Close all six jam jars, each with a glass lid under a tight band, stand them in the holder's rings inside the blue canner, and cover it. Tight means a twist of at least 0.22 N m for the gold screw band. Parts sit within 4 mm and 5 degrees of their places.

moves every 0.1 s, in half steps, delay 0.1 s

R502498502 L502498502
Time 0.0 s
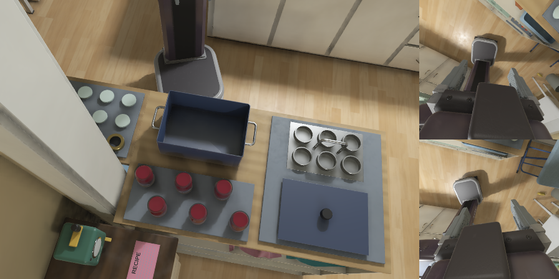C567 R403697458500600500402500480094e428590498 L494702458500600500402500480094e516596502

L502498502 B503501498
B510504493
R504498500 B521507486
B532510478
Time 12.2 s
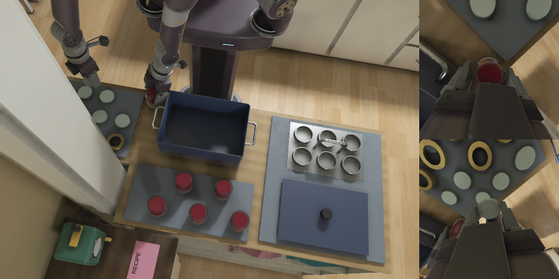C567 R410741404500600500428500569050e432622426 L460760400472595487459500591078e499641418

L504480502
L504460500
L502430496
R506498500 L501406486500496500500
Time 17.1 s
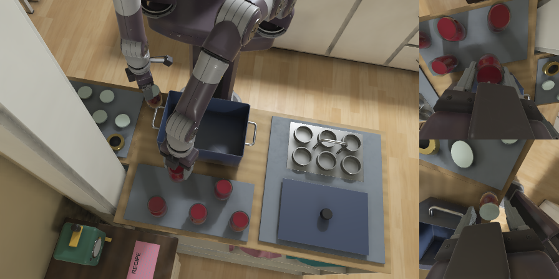C567 R453745398500600500458500591066e458622417 L484734327491598484415500553056e522645385

R383526456500440502503 L403462580502526500500
R391530439500438502500 L400484590500528500500
R404530424500436502500 L406492596500530500500
R417528413500438504500 L417496605502530500500
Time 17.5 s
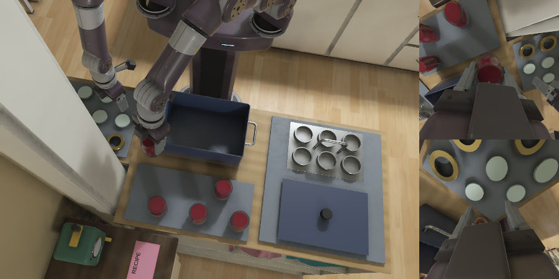C567 R428751387502600501423501564071e442629412 L463727344489598486427501568056e514639395

R428526406500440504503 L426496614502530502500
R443524411498448502500 L438496621502530502500
R456520424498458502500 L447498626502530500500
R470512445498470504500 L457502631502528500500
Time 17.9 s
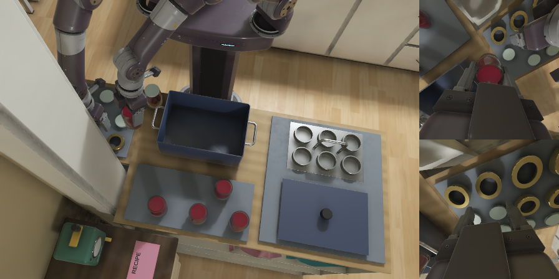C567 R413756368501600501404501527074e433641403 L448728369486598490444500583056e506636407

R483506464498480502500 L463512631502528500500
R495502484498490502500 L470538618502526500500
L476564600500522500500
R502500500 L486578569500514502500
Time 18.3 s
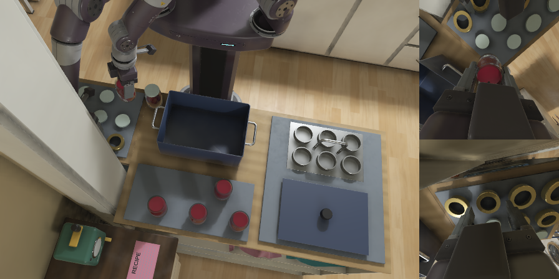C567 R410758361500600501401500515074e431648399 L441734394485599493461501592056e501634419

L495574538502508502500
L499558518
L501536506
L504516504
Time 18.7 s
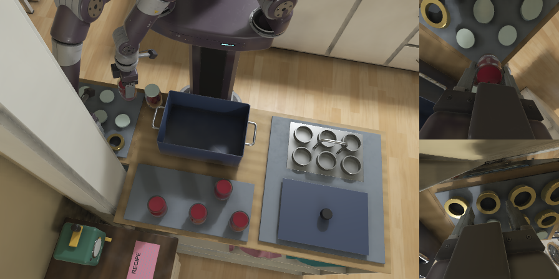C567 R410758361500600501401500515074e431648399 L439748401484599494466500594056e495642421

hold
hold
hold
L502512500
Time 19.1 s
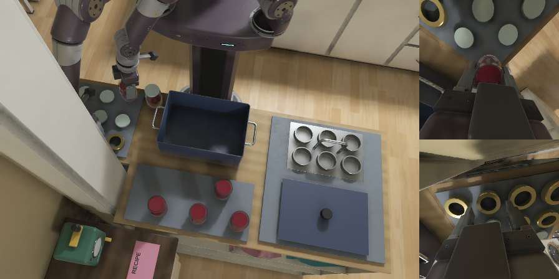C567 R410758361500600500401500515074e431648399 L439750402484598494466500594056e494643421

L502526500
L502530502
L504524502
L504516502
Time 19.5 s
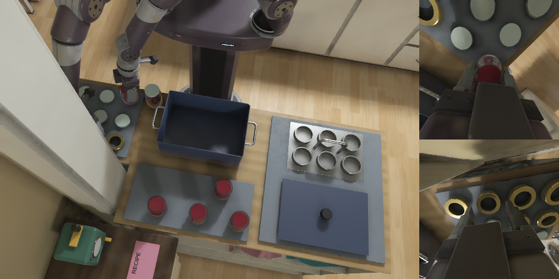C567 R410758361500600500401500515074e431648399 L439756401484599494466500594056e493647421

L502508502
hold
L504502502500500500522
hold
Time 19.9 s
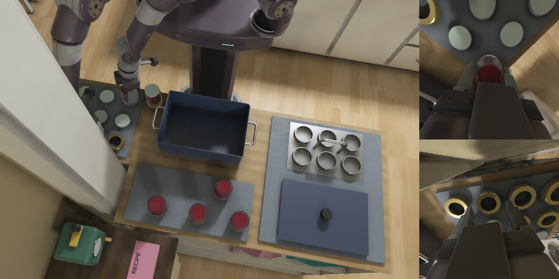C567 R410758361500600500401500515074e431648399 L439757401484599494466500594056e492649420

hold
hold
L502494502
L502478502
R502500502 L502456500
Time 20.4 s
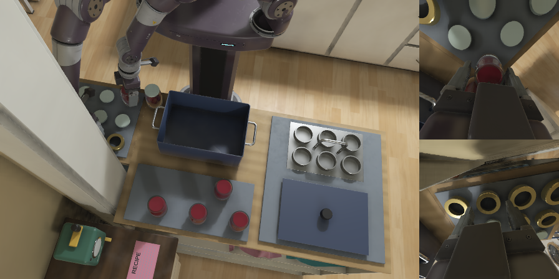C567 R410758361500600500401500515074e431648399 L439758402484599494466500594078e492649420

R502510500 L506426495
R504520500 L511402485500496500500
R504530500 L525396462500488500500
R504532500 L539406437500482500500
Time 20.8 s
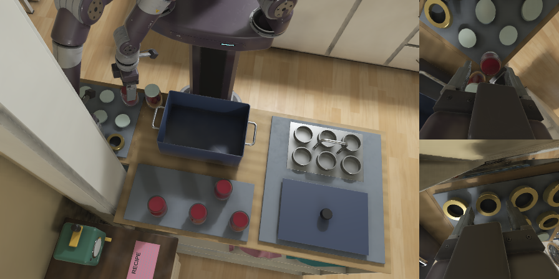C567 R410761361500600501401500515074e431650398 L440743400483598494465500594078e497639421

R502522500 L553436412500478498500
R502510500498500500476 L563466395500474498503
R502502500 L569494391500470498500
R502498502500500500500 L573508394500470498500
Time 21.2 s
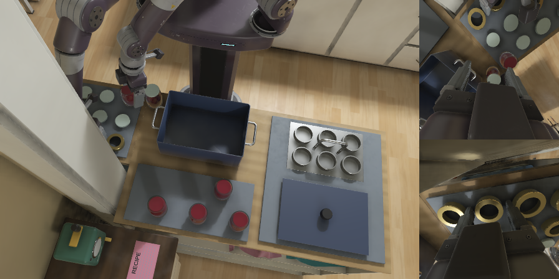C567 R410766361500600500401500515072e430654397 L450729382484598492450499587081e507631415

L577516398498470500500
L585518399498470500500
L592518405498470500500
R502494502 L596516412498470500503
